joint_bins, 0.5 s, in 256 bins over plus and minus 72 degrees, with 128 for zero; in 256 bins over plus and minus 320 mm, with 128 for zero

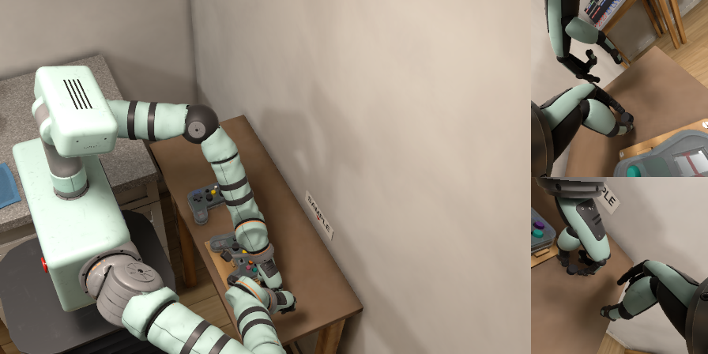R joints 59 76 -92 134 39 -74 119, 371 -248 63, 0 0 -100, 100 -2 0, 30, tips 13 10 105, 13 69 105, 5 37 62. L joints 105 -3 -130 77 3 -4 124, 384 -168 19, 0 1 -100, -25 97 1, 10, tips 12 -24 105, 13 -55 106, 6 -37 62. Torso joints 328. Base. Camera 4 -836 1452, 29 55 -78, 90 -43 3

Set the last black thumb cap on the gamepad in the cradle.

128 128 128 128 128 128 128 96 128 128 128 128 128 128 128 128 128 129 129 128 129 129 128 128 0 129 125 127 129 131 127 128 128 127 128 128 128 128
